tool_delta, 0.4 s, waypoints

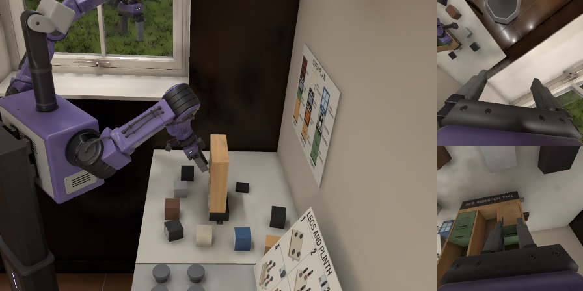R -6 925 1381, 50 87 2, -5 0 100, 30. L -319 504 1676, 0 100 0, -72 0 69, 94. Base. Camera 1069, 3 51 86, 100 -5 0

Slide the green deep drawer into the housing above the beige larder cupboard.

R495500502500500500500 L500500500 B500500500
